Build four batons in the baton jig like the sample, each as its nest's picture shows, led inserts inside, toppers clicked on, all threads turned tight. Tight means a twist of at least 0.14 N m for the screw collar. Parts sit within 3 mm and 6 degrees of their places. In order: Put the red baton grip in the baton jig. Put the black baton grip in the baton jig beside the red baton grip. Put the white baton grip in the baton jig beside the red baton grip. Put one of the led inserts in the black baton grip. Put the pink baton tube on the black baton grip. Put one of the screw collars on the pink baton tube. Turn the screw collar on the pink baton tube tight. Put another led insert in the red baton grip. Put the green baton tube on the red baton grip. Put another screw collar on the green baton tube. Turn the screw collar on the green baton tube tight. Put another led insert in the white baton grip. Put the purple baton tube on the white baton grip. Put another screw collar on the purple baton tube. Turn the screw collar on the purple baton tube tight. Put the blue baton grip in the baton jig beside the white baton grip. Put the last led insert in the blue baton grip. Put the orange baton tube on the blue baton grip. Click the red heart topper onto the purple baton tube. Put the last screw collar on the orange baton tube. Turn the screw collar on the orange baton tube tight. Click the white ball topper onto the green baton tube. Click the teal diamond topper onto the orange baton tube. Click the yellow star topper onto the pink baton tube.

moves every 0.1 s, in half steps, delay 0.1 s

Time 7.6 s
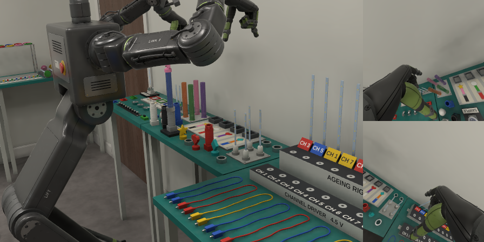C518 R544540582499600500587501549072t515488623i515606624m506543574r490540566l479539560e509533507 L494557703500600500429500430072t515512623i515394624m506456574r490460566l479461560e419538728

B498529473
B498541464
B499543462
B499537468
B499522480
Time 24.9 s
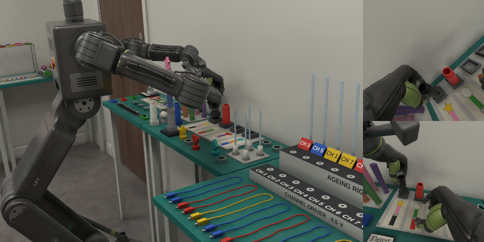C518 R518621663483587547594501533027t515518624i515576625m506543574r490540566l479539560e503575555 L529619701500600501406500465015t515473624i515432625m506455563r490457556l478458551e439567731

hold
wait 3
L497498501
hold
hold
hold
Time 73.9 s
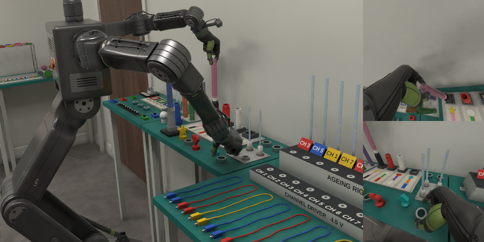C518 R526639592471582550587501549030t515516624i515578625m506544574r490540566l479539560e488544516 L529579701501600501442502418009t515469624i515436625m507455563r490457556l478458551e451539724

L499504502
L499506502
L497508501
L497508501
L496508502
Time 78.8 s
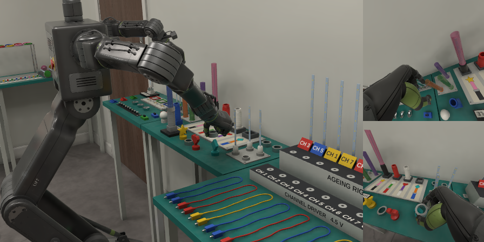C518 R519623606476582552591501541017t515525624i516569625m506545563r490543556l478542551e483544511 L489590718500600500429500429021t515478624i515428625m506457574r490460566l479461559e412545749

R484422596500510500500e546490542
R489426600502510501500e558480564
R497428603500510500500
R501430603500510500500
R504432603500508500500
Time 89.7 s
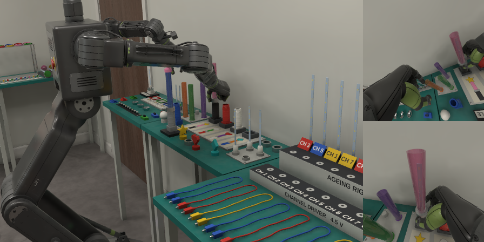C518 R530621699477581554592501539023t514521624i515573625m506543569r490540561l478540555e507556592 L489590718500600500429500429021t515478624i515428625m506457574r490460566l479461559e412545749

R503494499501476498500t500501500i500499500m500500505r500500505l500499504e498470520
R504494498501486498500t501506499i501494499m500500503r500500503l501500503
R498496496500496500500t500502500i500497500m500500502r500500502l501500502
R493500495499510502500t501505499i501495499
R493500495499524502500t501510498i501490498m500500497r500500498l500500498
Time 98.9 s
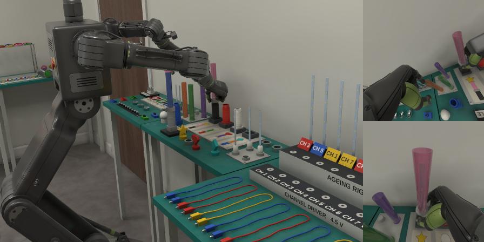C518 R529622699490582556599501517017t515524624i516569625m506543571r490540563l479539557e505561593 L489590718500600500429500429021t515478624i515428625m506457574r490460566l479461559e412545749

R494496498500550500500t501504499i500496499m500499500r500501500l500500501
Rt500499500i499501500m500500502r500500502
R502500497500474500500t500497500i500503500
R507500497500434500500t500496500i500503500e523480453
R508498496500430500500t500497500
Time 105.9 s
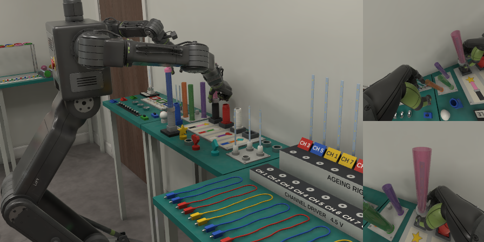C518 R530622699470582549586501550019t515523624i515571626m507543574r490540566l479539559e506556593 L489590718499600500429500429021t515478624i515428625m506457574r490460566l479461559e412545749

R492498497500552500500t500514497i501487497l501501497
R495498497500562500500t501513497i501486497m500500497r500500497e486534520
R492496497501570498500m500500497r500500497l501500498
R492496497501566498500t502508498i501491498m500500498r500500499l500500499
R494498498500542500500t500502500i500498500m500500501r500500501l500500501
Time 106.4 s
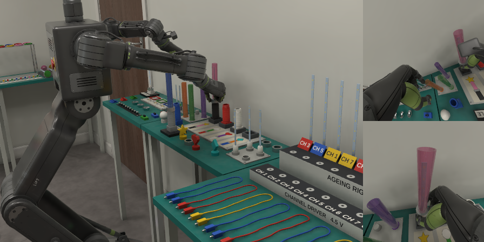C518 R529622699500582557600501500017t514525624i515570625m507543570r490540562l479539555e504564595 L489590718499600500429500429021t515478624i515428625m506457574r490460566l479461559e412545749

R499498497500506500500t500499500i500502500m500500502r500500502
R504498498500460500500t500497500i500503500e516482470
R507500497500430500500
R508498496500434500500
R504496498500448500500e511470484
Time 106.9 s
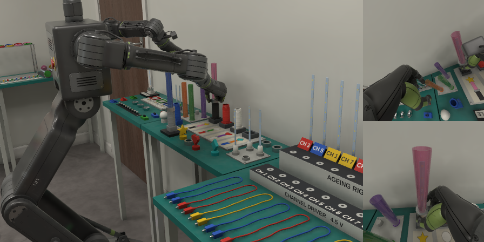C518 R529622699487582555598501521021t514522624i515573625m507543571r490540564l479540557e504564594 L489590718500600500429500429021t515478624i515428625m506457574r490460566l479461559e412545749

R500496500500454500500t500499500m500500501r500500501
R500496500502458501500t502504501i500495500m500500503r500500503l500499503
R503494499502470501500t502504500i500496499m500500502r500500502
R501494498501486498500t502510498i501491498m500500499r500501499l500500499
R496498495500508500500t501514497i501487497m500500497r500500497e499510497
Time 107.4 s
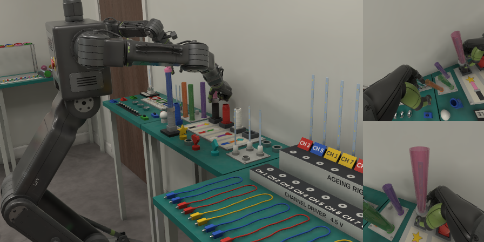C518 R530622700469582548585501553019t515523624i515571625m507543573r490540566l479539559e506556593 L489590718499600500429500429021t515478624i515428625m506457574r490460566l479461559e412545749

R495498494500528500500i502487497m500500497l501501497e498526489
R493498495500544500500i502487497m500500497r500500497l501501498e493540495
R492496497500556500500t501513497i502487497m500500497r500500497l501501498e487542508
R492496497501566498500t502513497m500500497l500500498e482538526
R494496498501572498500t502512497m500500497r500500498l500500498e475530546
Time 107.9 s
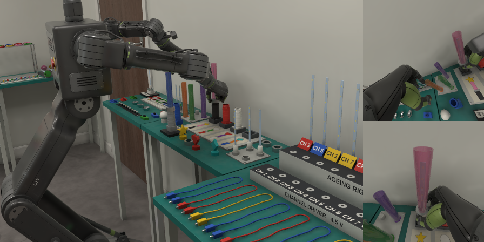C518 R529622699487582555598502521017t514525624i516570625m507543568r491540561l479540555e505563592 L489590718500600500429500429021t515478624i515428625m506457574r490460566l479461559e412545749

R494496498501558498500t501506499i500494499m500500499r500500499l500500499
R497496498500530500500t500499500i500501500m500500502r500500501l500500501
R502498497500488500500t500497500i500502500
R505500496500442500500i500503500e523480460
R505500496500428500500
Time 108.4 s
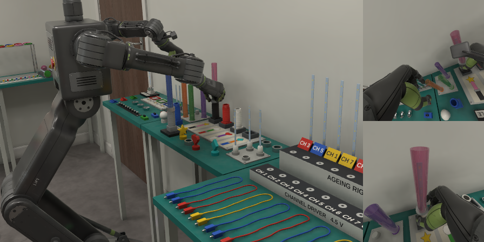C518 R529622700503582557600501493019t513523624i516572625m507543568r491540561l479540555e502567598 L489590718500600500429500429021t515478624i515428625m506457574r490460566l479461559e412545749

R505496496500440500500t500499500i500501500
R501496498500452500500t500498500i500499500m500500501r500500501l501500501
R500498500500456500500t501498500i500499500m500500503r500500502l500500502
R503496499500464500500t502504500i500496500m499500505r499500505l500499504
R503494499503476499500l500499504
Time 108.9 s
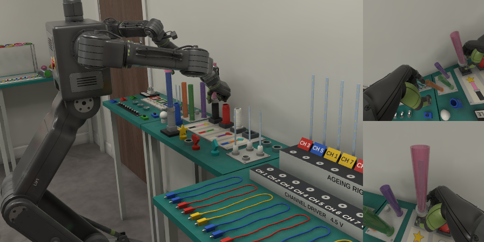C518 R529622699473582550589502545022t514521624i515573625m507543570r491540562l479540556e506560592 L489590718500600500429500429021t515478624i515428625m506457574r490460566l479461559e412545749

R499496497501494498500t501501500i500499500
R496498495500516500500t500503499i500495499r500501500
R492498494499534502500t500509498i501490498m500500497r500500497l500500498
R491498496500550500500t501513497i502486497l501500497e492530504
R492498497501560498500m501500497r500500497e487532518
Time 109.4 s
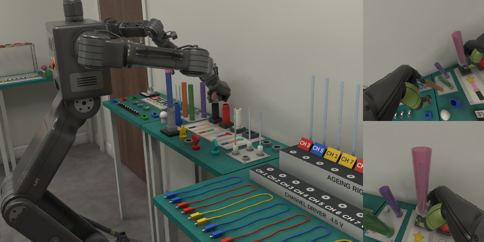C518 R529622699477582552592502538017t514524624i516570625m506543572r490540565l479539558e506560591 L489590718499600500429500429021t515478624i515428625m506457574r490460566l479461559e412545749

R494496498501568498500t502513498i501487497m501500497r500500497l501501497e480530535
R494496498501570498500t502510499i500490498m500500498r500500498l500500498
R494496498500548500500t500503499i500497499m499500500r500500501l500500501
R497498498500522500500t500499500i501501500m499500502
Rt500497500i501502500
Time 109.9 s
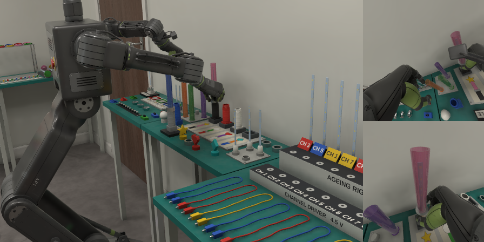C518 R529622700506582557599501488018t514524624i516570625m506543569r490540562l479539556e501567599 L489590718500600500429500429021t515478624i515428625m506457574r490460566l479461559e412545749

hold
hold
Ri499501500m500500501r500500501
R498498499500494500500t501499500i499502500m500500502r500500502l500500501
R502498497500462500500t501498500m500500503l500500502e517486468
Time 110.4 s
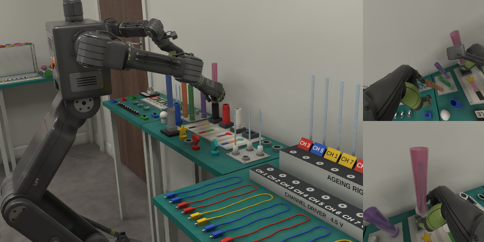C518 R529622699507582557599501487021t514521624i516572625m506543571r490540564l479539557e501567600 L489590718500600500429500429021t515478624i515428625m506457574r490460566l479461559e412545749

R506500495499432502500
R508498496500432500500
R505496496500446500500r500500501e513472482
R501496498500454500500
R502496501502456501500t500503500i499497500
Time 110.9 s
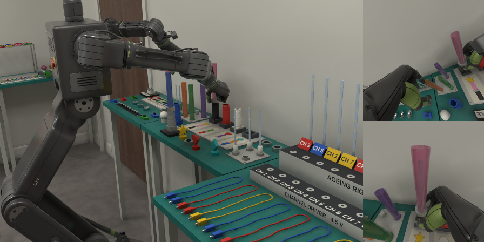C518 R529622699480582553595501533024t515520624i516574625m506543574r490540566l479539559e505562592 L489590718499600500429500429021t515478624i515428625m506457574r490460566l479461559e412545749

R503496499502468501500t500505500i499496500
R501494498501482498500i499496500
R496498495500504500500t501500500i500499500
R493498495500524500500t501504499i501494499m501501500r500500499
R492500494500542500500t501510498i502488497m501500497r500500497l501500497
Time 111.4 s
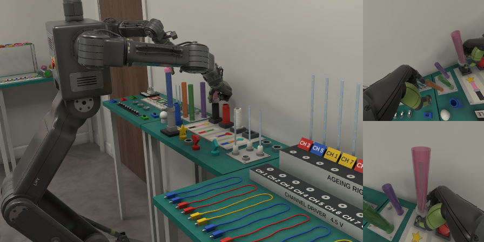C518 R530622699469582548585501552020t515523624i515572625m506543574r490540566l479539559e506557592 L489590718499600500429500429021t515478624i515428625m506457574r490460566l479461559e412545749

R492498497500554500500t501513498i502486497e491534506
R495496497501564498500m500500497r500500497e486530524
R492496497501570498500t502513497i501487497m500500497r500500497l501500498
R494496498501562498500t501507499i500493499m500500499r500500499l500500499
R496498499500538500500t500501500i500499500m500500501r500500501l500500501
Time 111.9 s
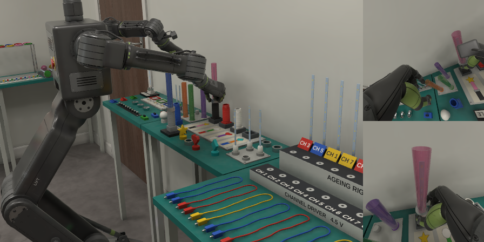C518 R529622699501582557600501498017t515525624i516570625m507543569r490540562l479539556e503564596 L489590718500600500429500429021t515478624i515428625m506457574r490460566l479461559e412545749

R499498497500498500500t500498500i501502500m500500502
R504500498500450500500t500497500i501502500e521478463
R508498496500428500500
R506496495500438500500
R501496498500450500500
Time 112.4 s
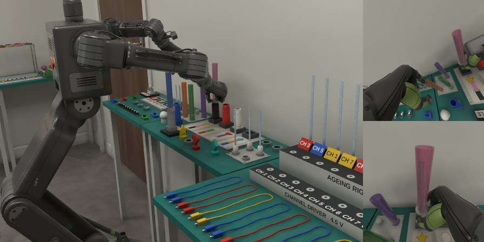C518 R530622699486582555597501523021t515521624i516572625m507543571r490540563l479539557e505563594 L489590718499600500429500429021t515478624i515428625m506457574r490460566l479461559e412545749

R499498502500456500500t500499500i499501500m500500502r500500502l500500501
R502496501502460501500t501501500i499499500m500500503r500501503l500500503
R503494499502472501500t501505499i500496499r500501502l500500502
Rt501510498i501490498m500501498r500501498l500500499
R495498494500510500500t501515497i501487497m500500497l501500497e499510497
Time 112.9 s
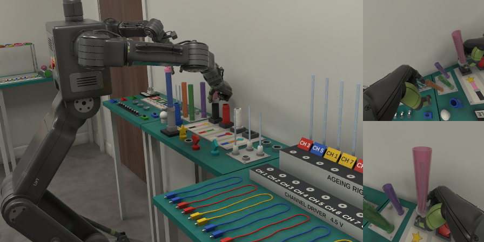C518 R530622700468582548584501554019t515523624i516571625m507543574r490540566l479539559e506556593 L489590718500600500429500429021t515478624i515428625m506457574r490460566l479461559e412545749

R492498494500530500500m500500497r500500497e498526489
R493498495500546500500i501488497m500500497r500500497l501501498e493542495
R493498495498558499500i501487497m500500497l500500498e487544508
R493498495501568498500m500500497r500500497l500500498e482536526
R493498500501572498500t501511498i501489498m500500497l500500498
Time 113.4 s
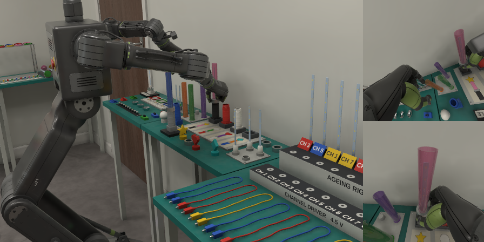C518 R529622699488582555598501519017t515525624i515570625m507543568r490541561l479540555e505563592 L489590718500600500429500429021t515478624i515428625m506457574r490460566l479461559e412545749

R493498500500554500500t501505499i501495499m500500499r500500499l500501500
R497498498500526500500t500499500i500501500m500500502r500500502l500500501
R502498497500484500500t500497500i500503500r500500502
R505500496499440502500i500502500e522478457
R506498495500428500500
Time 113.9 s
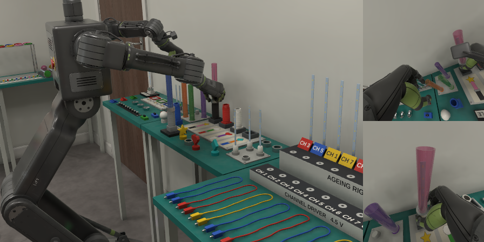C518 R529622700499582557600501500020t514523624i515573625m507543569r491540561l479540555e502567598 L489590718500600500429500429021t515478624i515428625m506457574r490460566l479461559e412545749

R505496496501442498500i500499500
R502498501500452500500t500499500l501500501
R502498501500454500500t501498500i500501500m500500503r500500502l500500502
R503494499503464499500t501503500i500496500m499500506r499500505l500499504
R501494498503478499500t501502500i500498500m499500505
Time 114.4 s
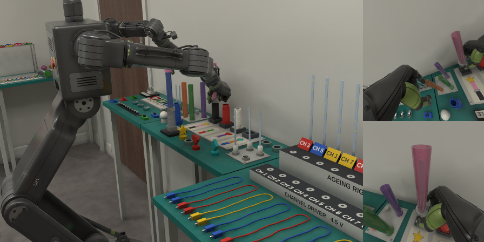C518 R529622699473582550589501546022t514521624i515573625m507543570r491540562l479540556e506560592 L489590718500600500429500429021t515478624i515428625m506457574r490460566l479461559e412545749

R498496496500496500500t501507499i501494499m500500501r500500501l500500501
R496498495500518500500t501511498i501490498m500500497r500500497l501501498
R493498495500538500500t501509499i501492499e497516501
R492498497500552500500i500491499m500500497r500500497l501501497e492526504
R492498497500560500500t501508499i501491498m500500497r500500497e486534520
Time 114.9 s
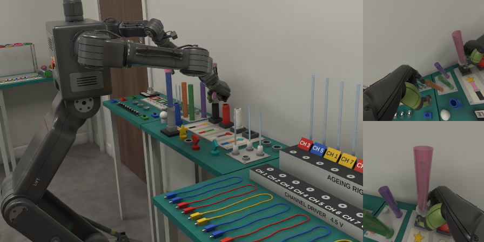C518 R529622699478582553593501537017t515524624i516570625m506543571r490540563l479540557e506559592 L489590718500600500429500429021t515478624i515428625m506457574r490460566l479461559e412545749

R492496497500568500500t501510498i501488497m500500497l500500498e479534537
R492496497500568500500t501508498i501492498l500500499e475526551
R494496498501546498500t501502500i500498500m500500501r500500501l500500501e480514542
R498498499501512498500t501499500i500502500m500500502
R502500497499464502500t501497500i500504500
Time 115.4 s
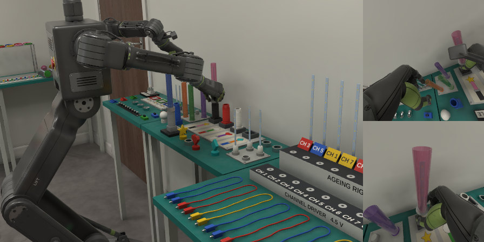C518 R529622700506582557599501489018t514524624i516570625m506543568r490540561l479540555e502566600 L489590718499600500429500429021t515478624i515428625m506457574r490460566l479461559e412545749

R506500495499430502500t500497500e525474449
R508498496500432500500
R506496499500446500500t500498500m500500502r500500502l500500501
R500496500500454500500m500500503l500500502
R500496500502458501500t500505500i499496500m500500504r500500504l500499504
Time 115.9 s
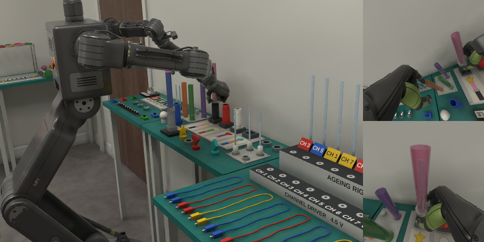C518 R529622699477582552593502538024t515520624i516574625m506543571r490540563l478540556e506561592 L489590718499600500429500429021t515478624i515428625m506457574r490460566l479461559e412545749

R503494499503470499500t500505500
R502494497501484498500i500495500
R496498495500506500500l501500500e499506497
R493498495500526500500t501507498i501492498m500501498r500500498l501500498e497528493
R493498495500544500500t501513497i501487497m500500497r500500497l501500497
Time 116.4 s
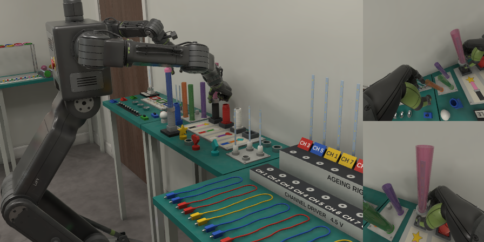C518 R529622699471582549587501549019t515523624i515571626m506543574r490540566l479539560e506557593 L489590718499600500429500429021t515478624i515428625m506457574r490460566l479461559e412545749

R493498495500556500500t501513497m500500497r500500497
R493496495501564498500t502514497i502487497m500500497r500500497l501500497
R492496497501570498500m500500497r500500497e477528547
R493496500501560498500t501507499i500493499m500500499r500500499l500500499
R496496499500534500500t500499500i499500500m500500502r500500502l500500502
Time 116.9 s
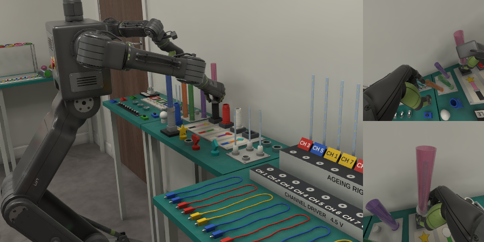C518 R529622699501582557600501497017t514525624i516570625m506543569r490540561l479539555e503567596 L489590718499600500429500429021t515478624i515428625m506457574r490460566l479461559e412545749

R499498497500514500500t500497500i499502500r500500502l500500502
Rt500497500i500503500
hold
Rt500498500i500501500
Rt500499500
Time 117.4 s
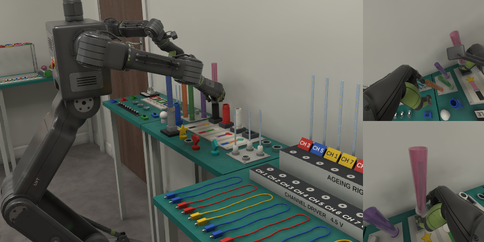C518 R529622699508582557599501486022t514522624i515574625m506543571r490540563l479539557e501568600 L489590718499600500429500429021t515478624i515428625m506457574r490460566l479461559e412545749

Rm500500501r500500501
Rt501499500m500500502r500500502l500500501
Rm500500502l500500502
Rt501499500i500501500m500500502
Rr500500501
hold
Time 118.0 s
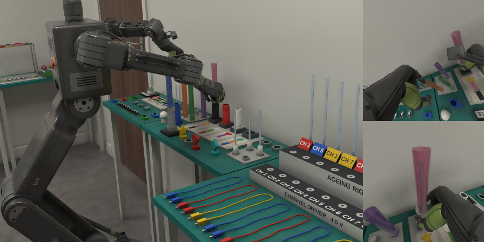C518 R529622699508582557599500486023t515520624i515574625m506543573r490540565l479539559e501568600 L489590718500600500429500429021t515478624i515428625m506457574r490460566l479461559e412545749

R499498497500482500500
R505500496499446502500e522482457
R508500496499428502500
R508496496502438501500
R503496499502450501500e511470488
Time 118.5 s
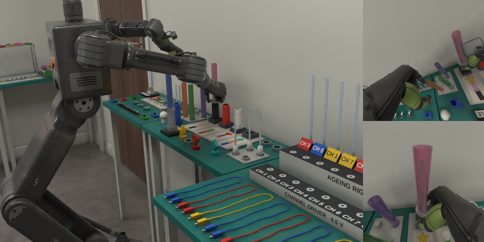C518 R529622699489583555598501518024t515520624i515575625m506543574r491540566l479539559e504565593 L489590718500600500429500429021t515478624i515428625m506457574r490460566l479461559e412545749

R503496499500454500500
R503494499501462498500t500504500i500495500
R501494498501476498500
R498498496500492500500t500504500i500495500
R496498495500512500500t500501500
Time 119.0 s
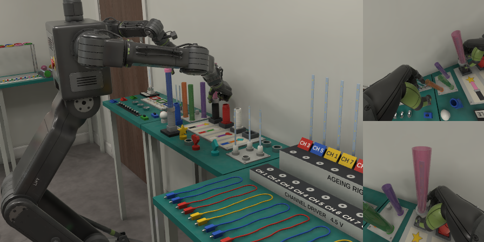C518 R530622699469582548585501553020t515522624i515571626m506543574r491540566l479539559e506558592 L489590718500600500429500429021t515478624i515428625m506457574r490460566l479461559e412545749

R493500495500532500500t501507499i501492498m500500499r500500498l500500499
R492500497500550500500t501512498i502487497m500500497r500500497l500500497
R493498495500560500500t501513497i501486496l501500497e488536514
R492496497501568498500t501514497i501486497m500500497r500500497e482530533
R491496499501570498500t501511498i501489498m500500498l501500498e475526551
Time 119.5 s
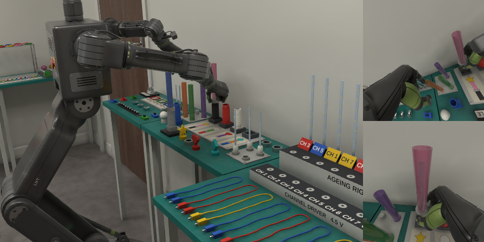C518 R529622699486582555597501523017t515524624i516569625m506543571r491540563l479539557e505564592 L489590718500600500429500429021t515478624i515428625m506457574r490460566l479461559e412545749

R494496498501550498500t500504499i501496499m500499500r499500500l499500500e479514544
R497498498500520500500t501499500i501501500m500500502r500500502l499500501
R502498497499474502500t501497500i501503500
R507498497499434502500t500497500i500503500
R508498496500430500500t500498500e521474459
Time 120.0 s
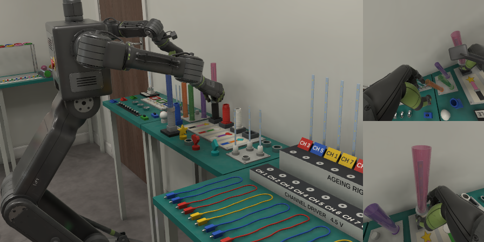C518 R529622700501582557600501496020t515522624i516571625m506543571r491540563l478539557e502566598 L489590718500600500429500429021t515478624i515428625m506457574r490460566l479461559e412545749

R505498496503444499500m500500501r500500501l501500501e515470479
R502496501502454501500t500499500i500501500l501500502
R500496500500456500500t500502500i499498500m500500502r499500502l500500503
R501494498501466498500t500505500i499495500l500500502
R502496497501482498500
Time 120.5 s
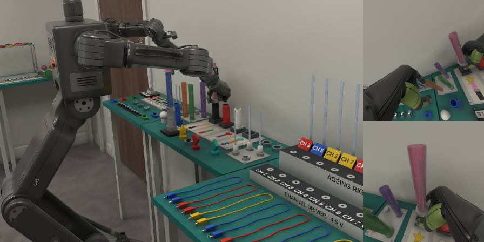C518 R529622699474582551590502543023t515520624i516573625m506543573r491540564l479539558e506558592 L489590718500600500429500429021t515478624i515428625m506457574r490460566l479461559e412545749

R498498496500502500500i500496499
R495498497499520502500t500508498i501491498m500500498r500501498l500500498
R492500497499540502500t501514497i502487497m500500497r500500497l501500497
R491498496500554500500i502487497m500500497
R493498495501564498500t502514497i502486497m500500497r500500497l501501497
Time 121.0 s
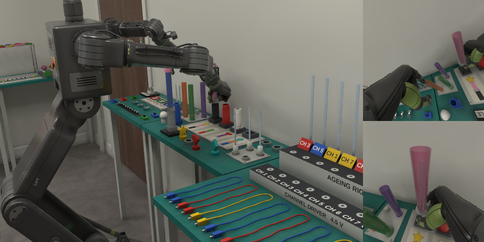C518 R530622699473582550590502545017t515524624i515570625m507543573r490540565l479539558e506559592 L489590718499600500429500429021t515478624i515428625m506457574r490460566l479461559e412545749

R492496497501570498500m500500497r500500497e479530541
R492496497501564498500t501508498i501492498m500500499r500500499l500500499e477518550
R496496499501540498500t500501500i500499500m500500501r500500501l500499501
R499498497500502500500t500498500i500502500m500500502r500500502
R505500496499454502500t500497500i500504500l500500501
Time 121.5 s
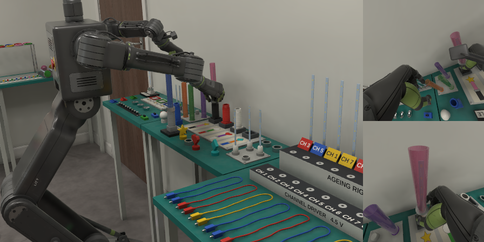C518 R529622699506582557599501488018t514524624i515570625m507543569r490540561l479539555e501566600 L489590718500600500429500429021t515478624i515428625m506457574r490460566l479461559e412545749

R508500496499430502500e523474453
R505498496500436500500t500498500i500501500e518470471
R503494499503448499500m500500502r500500501l501500501
R500498500502454501500t501498500i500501500r500500502l500500502
R502496501500460500500t501504500i500495500m500500503r500500503l500500503
